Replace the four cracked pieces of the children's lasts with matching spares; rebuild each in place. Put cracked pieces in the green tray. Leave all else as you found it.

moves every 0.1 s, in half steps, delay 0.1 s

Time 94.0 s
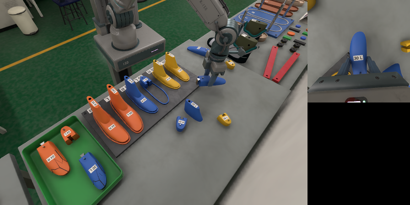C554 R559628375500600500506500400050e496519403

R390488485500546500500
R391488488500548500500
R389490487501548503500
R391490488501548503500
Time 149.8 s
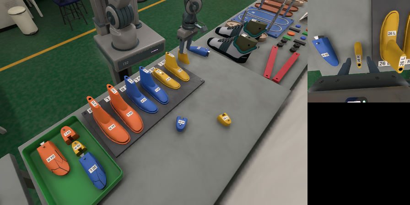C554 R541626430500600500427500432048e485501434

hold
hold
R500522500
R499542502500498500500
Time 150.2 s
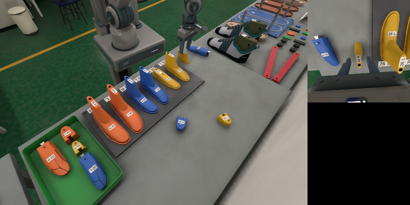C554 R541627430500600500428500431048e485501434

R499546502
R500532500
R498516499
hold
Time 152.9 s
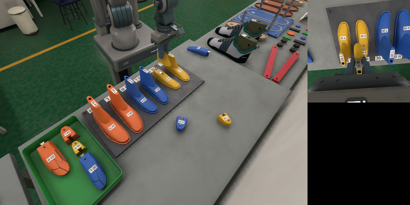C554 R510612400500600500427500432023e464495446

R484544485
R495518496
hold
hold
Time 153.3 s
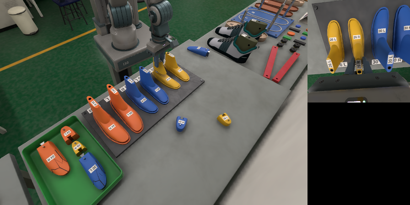C554 R505621396500600500427500432023e466496438

hold
hold
R500504500
R502508501501500498500
R502516501
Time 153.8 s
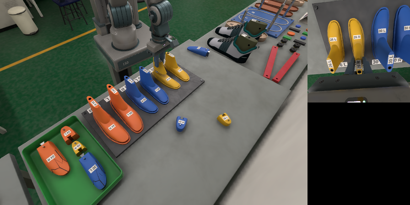C554 R505621396500600500427500432023e467496437

R499518502
R499522502
R499520502
R500516500
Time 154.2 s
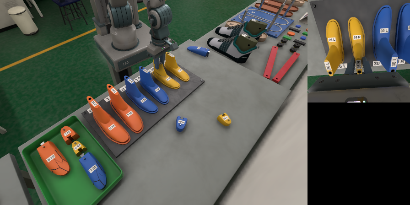C554 R506624396500600500427500432023e468497434

R500510500
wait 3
R500506500
R500502500500500500520
hold
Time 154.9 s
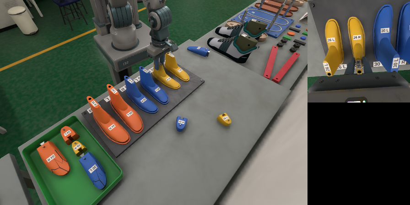C554 R506625396500600500427500432023e468497433

hold
hold
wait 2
R500470500
R500440500
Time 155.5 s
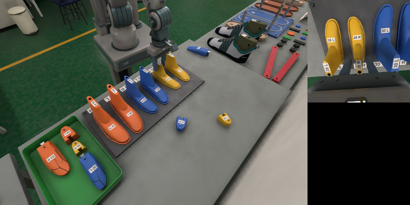C554 R506626396500600500427500432043e468497433

R501416498
R501410496500500500540
R509406488502500501540
R514408482499500502540
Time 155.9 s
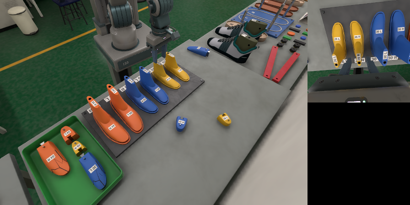C554 R506611395501600500427500431060e463494446

R518420477499502502527
R518434477
R510462485
R503486493
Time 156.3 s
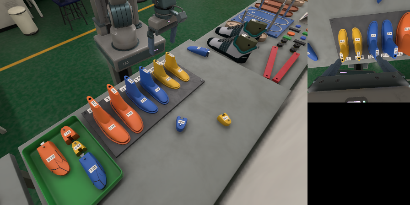C554 R509593392500600500427500432110e461494453

hold
hold
hold
hold
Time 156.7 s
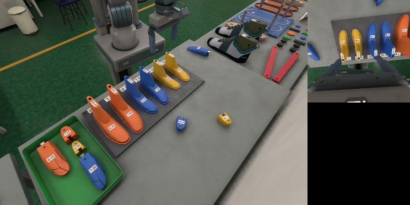C554 R509592391500600500427500432110e461494452

hold
hold
hold
hold
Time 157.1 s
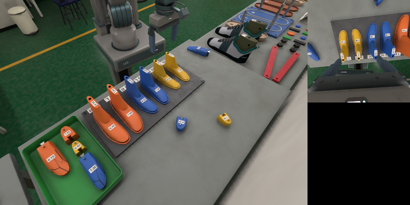C554 R509592391500600500427500432110e461494452

hold
hold
hold
hold
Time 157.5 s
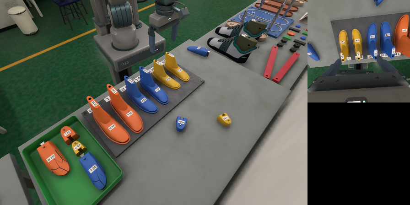C554 R509592391500600500427500432110e461494452

done
